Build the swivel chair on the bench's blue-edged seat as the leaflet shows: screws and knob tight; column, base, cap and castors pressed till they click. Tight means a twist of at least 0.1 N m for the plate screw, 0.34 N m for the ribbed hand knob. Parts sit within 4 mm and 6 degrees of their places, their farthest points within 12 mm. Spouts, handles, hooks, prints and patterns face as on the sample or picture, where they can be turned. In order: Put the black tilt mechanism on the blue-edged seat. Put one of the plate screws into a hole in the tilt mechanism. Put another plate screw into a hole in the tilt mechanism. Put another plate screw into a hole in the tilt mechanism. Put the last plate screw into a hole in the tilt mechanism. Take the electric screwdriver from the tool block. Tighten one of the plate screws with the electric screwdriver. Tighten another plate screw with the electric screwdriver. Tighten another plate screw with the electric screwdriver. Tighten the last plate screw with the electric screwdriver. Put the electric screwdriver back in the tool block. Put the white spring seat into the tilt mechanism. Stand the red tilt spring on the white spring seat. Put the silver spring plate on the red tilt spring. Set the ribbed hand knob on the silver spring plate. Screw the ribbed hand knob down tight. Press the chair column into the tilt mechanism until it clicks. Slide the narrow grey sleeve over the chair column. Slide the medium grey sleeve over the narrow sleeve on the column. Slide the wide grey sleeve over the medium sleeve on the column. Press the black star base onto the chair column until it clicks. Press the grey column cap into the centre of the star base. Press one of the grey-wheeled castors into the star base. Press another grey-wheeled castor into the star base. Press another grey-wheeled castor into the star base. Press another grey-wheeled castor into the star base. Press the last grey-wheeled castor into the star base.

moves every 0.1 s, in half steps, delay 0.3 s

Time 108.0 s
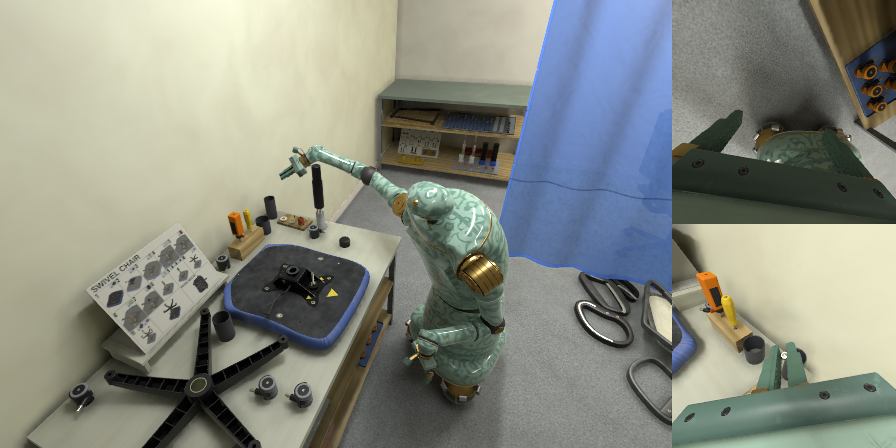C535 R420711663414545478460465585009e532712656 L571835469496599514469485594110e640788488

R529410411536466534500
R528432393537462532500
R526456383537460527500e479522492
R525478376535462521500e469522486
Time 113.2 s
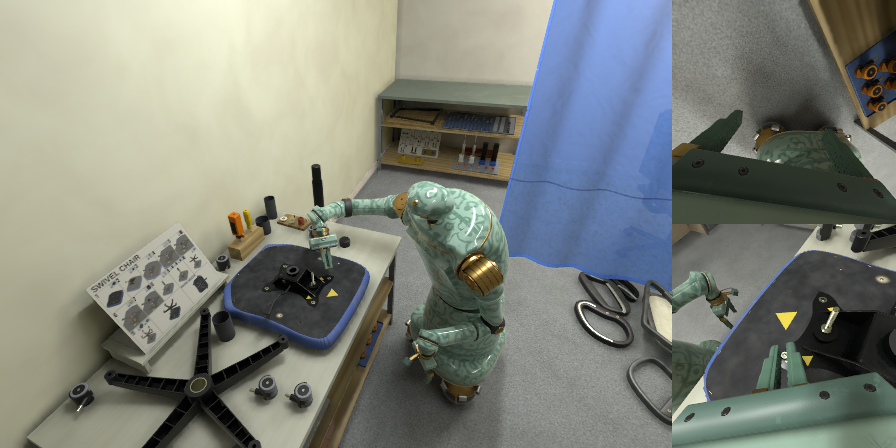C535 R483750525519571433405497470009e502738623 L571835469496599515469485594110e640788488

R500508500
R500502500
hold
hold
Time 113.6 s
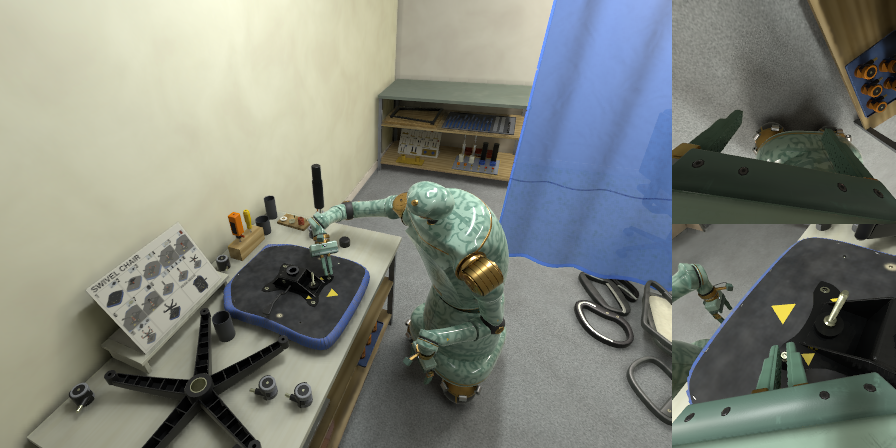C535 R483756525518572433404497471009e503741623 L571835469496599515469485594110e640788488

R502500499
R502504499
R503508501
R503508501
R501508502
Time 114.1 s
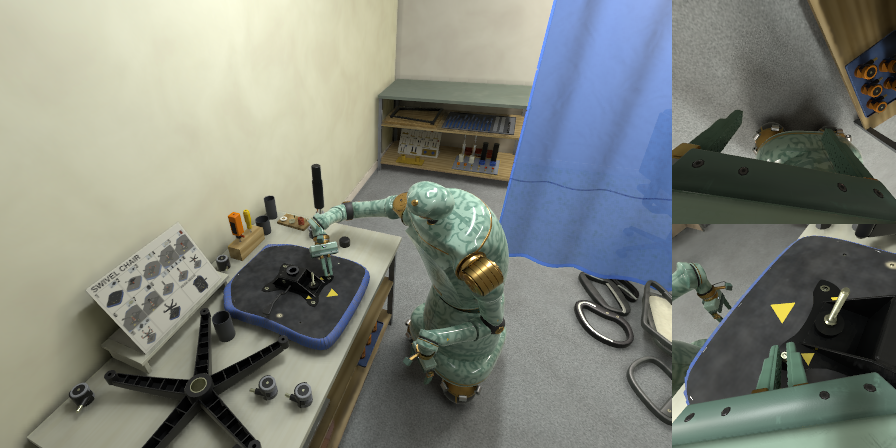C535 R483757525518572433404497471009e504741623 L571835469496599515469485594110e640788488

R500498500500500500500
R501498502
hold
hold
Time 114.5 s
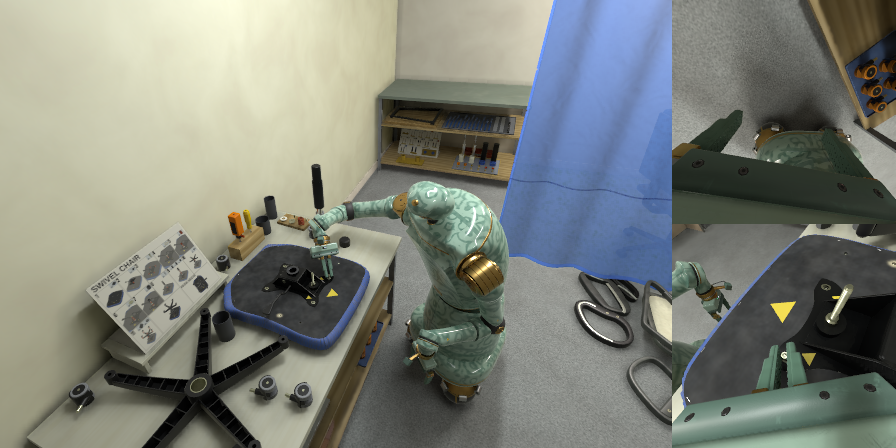C535 R483759524518572433404497471009e504742623 L571835469496599515469485594110e640788488

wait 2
R500496500
R498484501
R499472503
R501476502
hold
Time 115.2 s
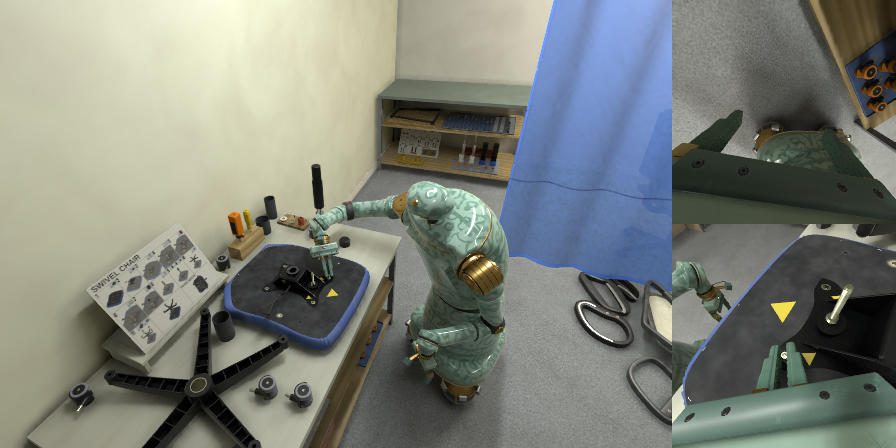C535 R483758525518572432404497471009e504742623 L571835469496599515469485594110e640788488

hold
hold
hold
hold
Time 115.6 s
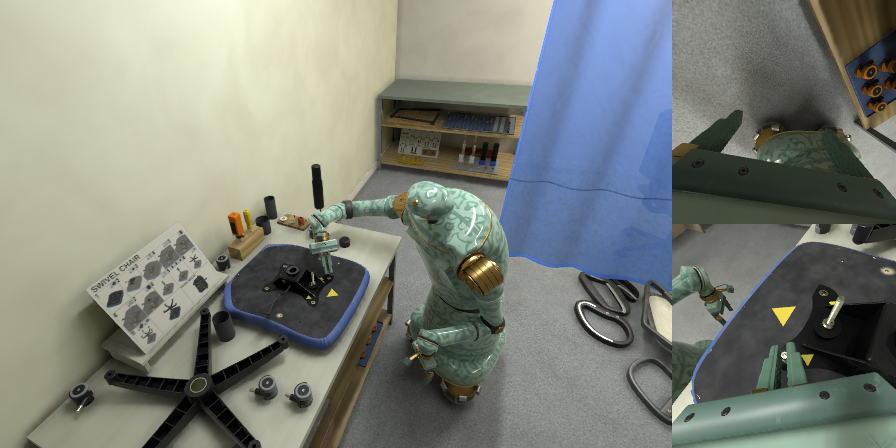C535 R483754525518572433404497471009e503740623 L571835469496599515469485594110e640788488

hold
R502500499
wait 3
R502506503501500502500
R500514504
R500512504503500501500
hold
hold
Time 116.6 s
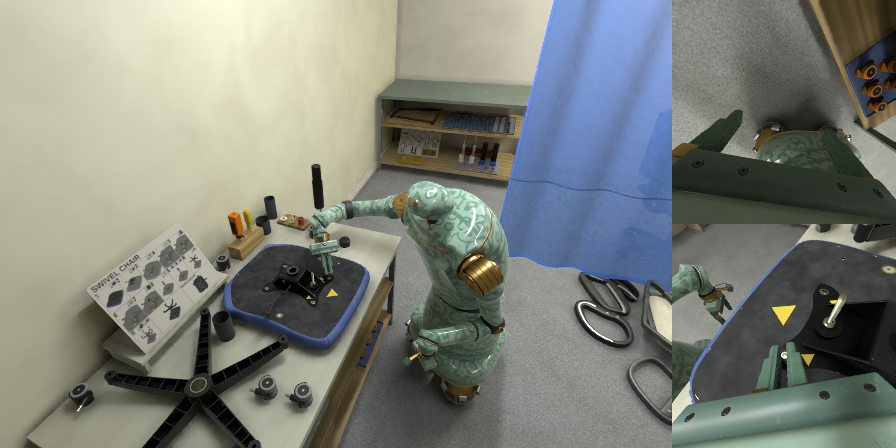C535 R483755525517572433404496471009e503740623 L571835469496599515469485594110e640788488

hold
R502502499
R502506499
R502508499
R500512500
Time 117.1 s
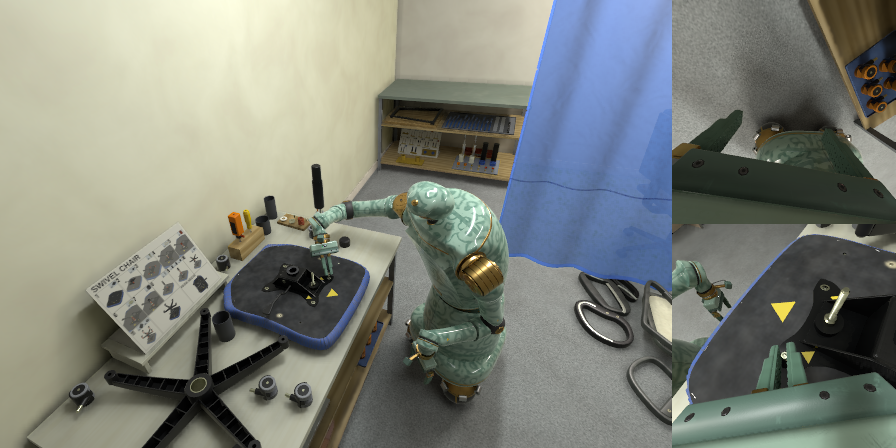C535 R483757525517573434404496471009e503740623 L571835469496599515469485594110e640788488

R500498500
hold
hold
hold
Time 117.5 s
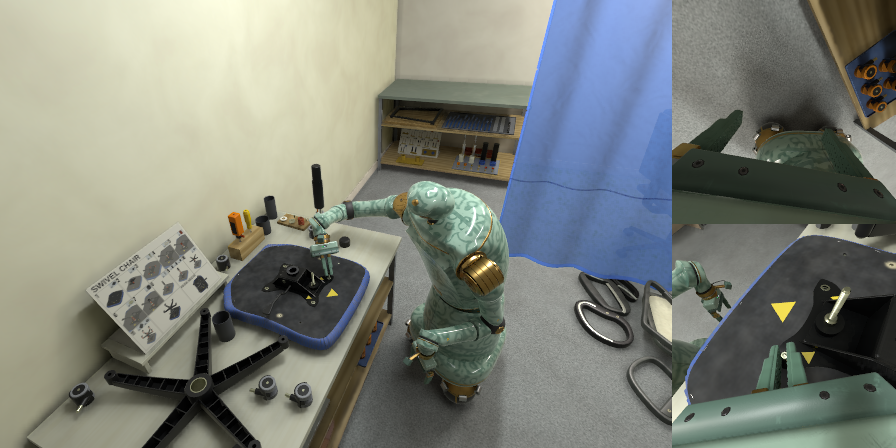C535 R483757525517572433404496471009e504741623 L571835469496599514469485594110e640788488

hold
hold
R501484502
R501470502
R501476502
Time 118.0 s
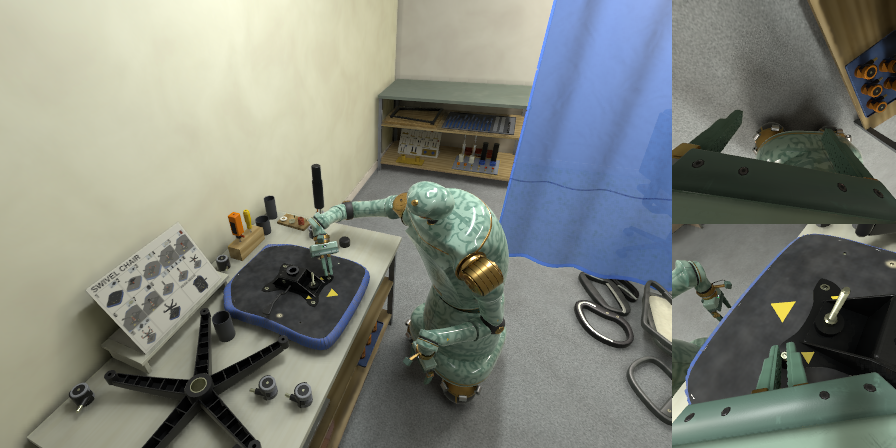C535 R483757525517573434404497471009e503740623 L571835469496599515469485594110e640788488

hold
hold
R502498499
hold
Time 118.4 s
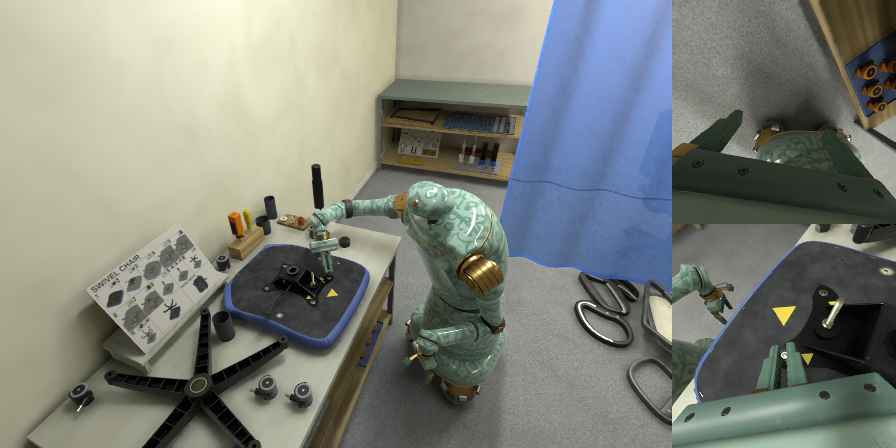C535 R483753525517573434404496471009e503739623 L571835469496599515469485594110e640788488

R501506497497500502500
R500512493
R500516496497500502500
R501514497
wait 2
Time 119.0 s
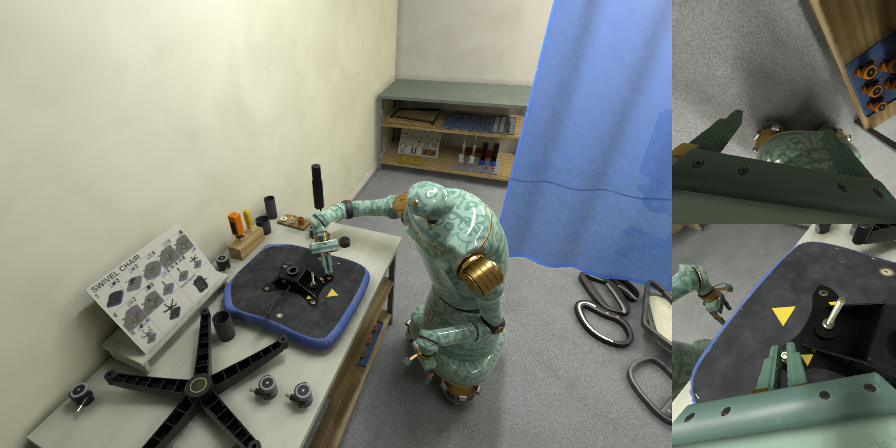C535 R483754525517572433404495471009e503740623 L571835469496599515469485594110e640788488

hold
R502500499
R501504497
R501508497
R502508499
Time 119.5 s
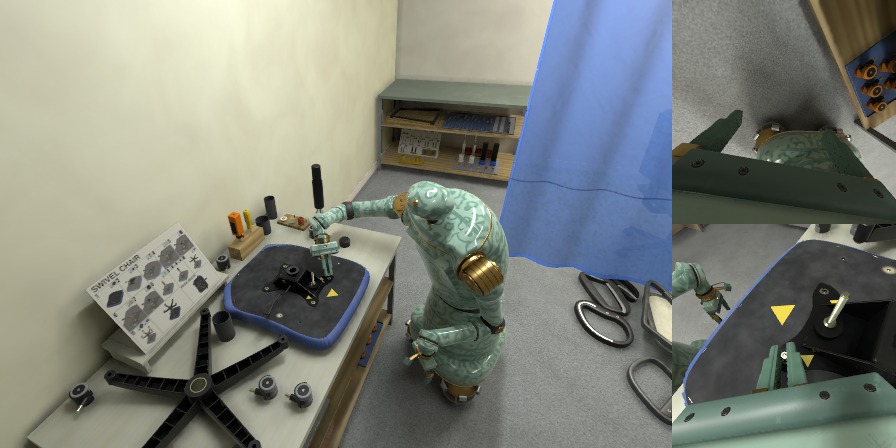C535 R483756524517571432404495471009e504741623 L571835469496599515469485594110e640788488

R502510499
R500510500
R500498500
hold
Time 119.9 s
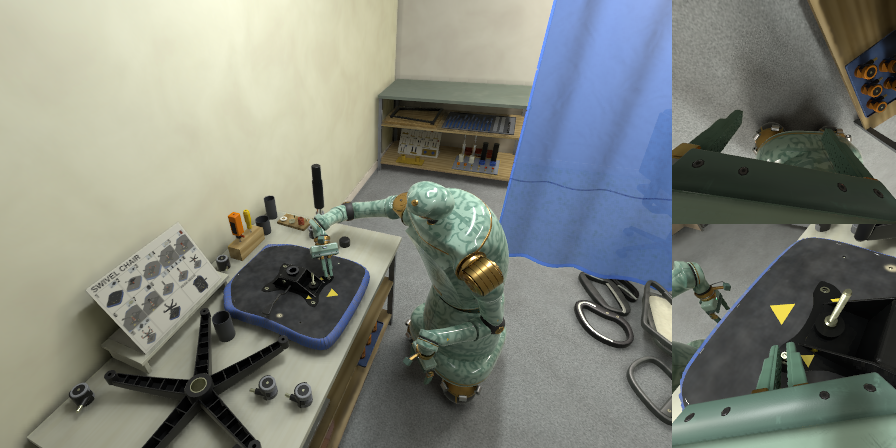C535 R483758524517571432404495471009e504742623 L571835469496599515469485594110e640788488

hold
hold
hold
hold
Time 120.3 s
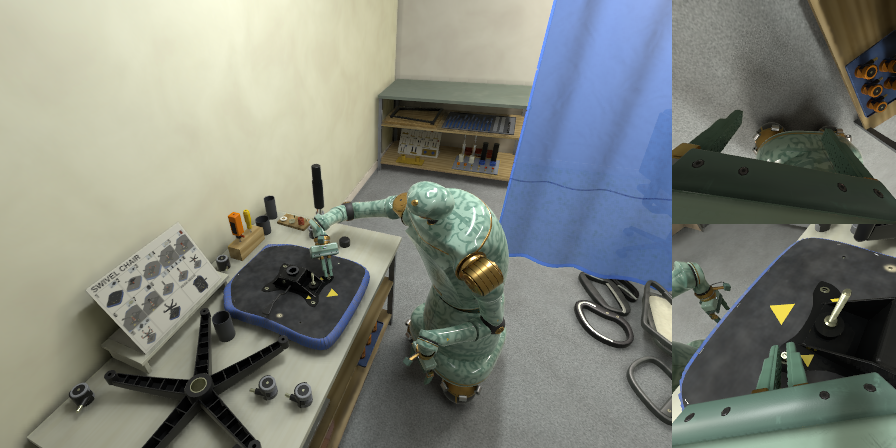C535 R483758524517571432404495471009e504742623 L571835469496599515469485594110e640788488

R503484501
R503470501
R501476502
hold
hold
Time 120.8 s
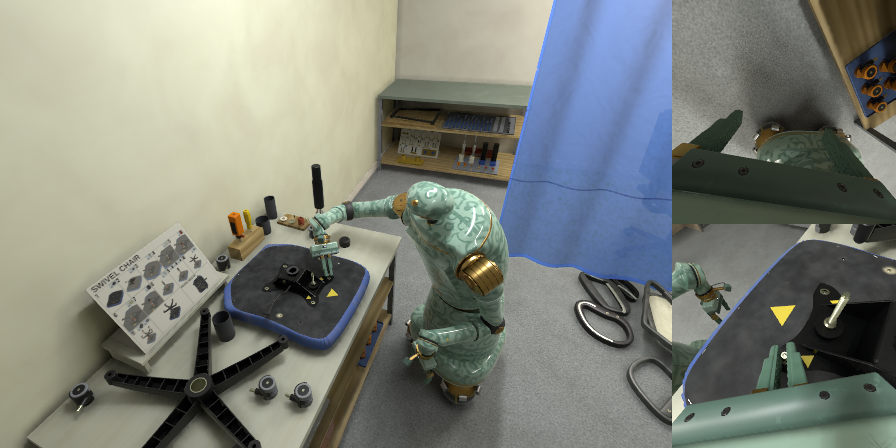C535 R483755524517571432404494471009e504741623 L571835469496599515469485594110e640788488

hold
R503512498
R504522495
R502518496497500499500
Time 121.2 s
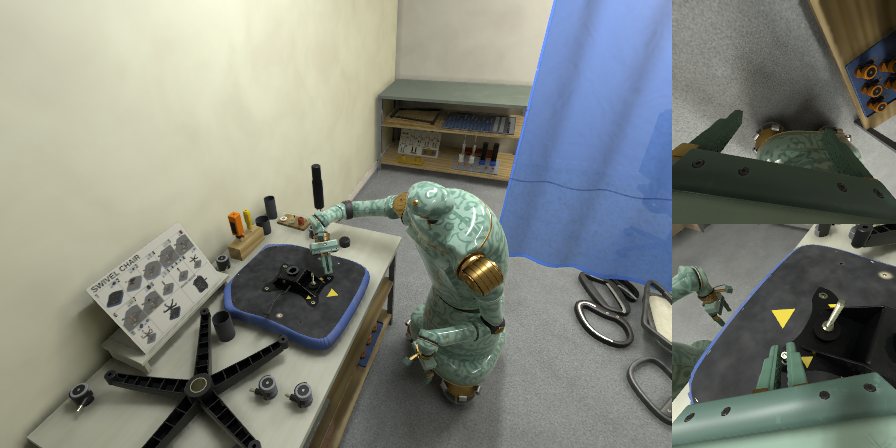C535 R483754524517571432404495471009e503740623 L571835469496599515469485594110e640788488

hold
R501500502500500500500
hold
hold
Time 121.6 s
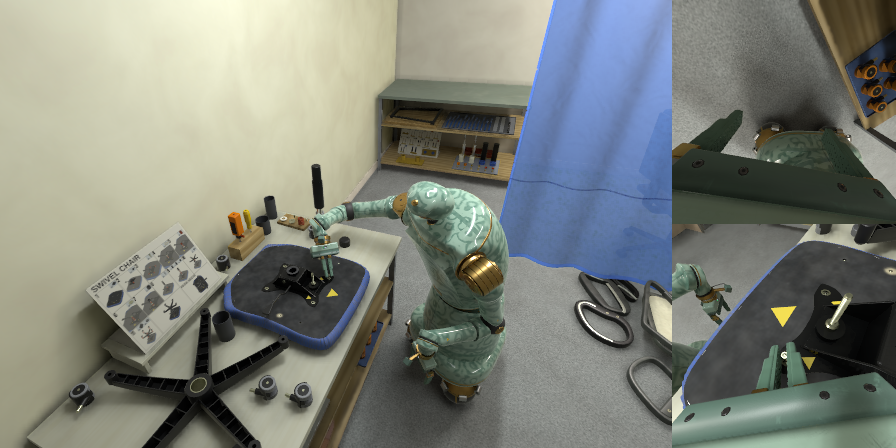C535 R483757523517570431404495471009e504742623 L571835469496599515469485594110e640788488

R500504500
R501508497
R501512497
R500500500
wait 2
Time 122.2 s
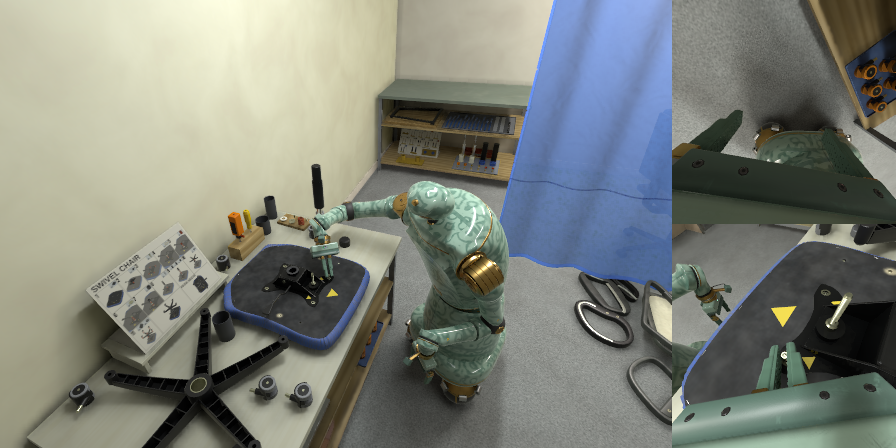C535 R483757523517570431404494471009e504742623 L571835469496599514469485594110e640788488

hold
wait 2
R502484499
R502472496
R502474496
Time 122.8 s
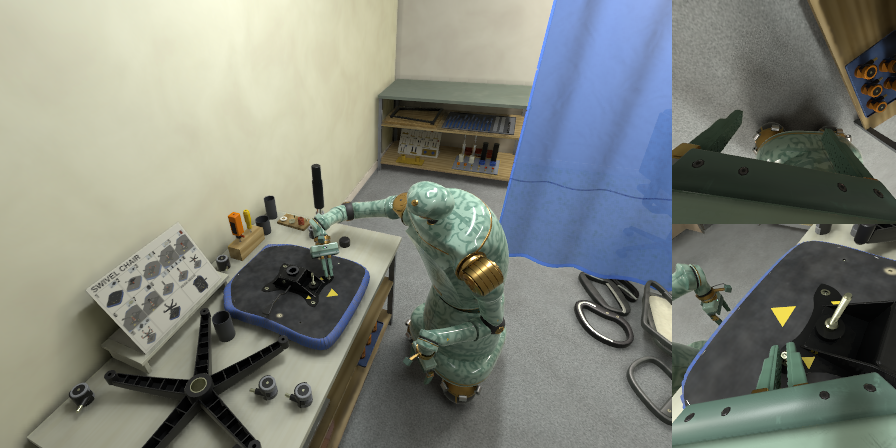C535 R483757523517571431404495471009e504742623 L571835469496599515469485594110e640788488

hold
R501498502
hold
R501500502
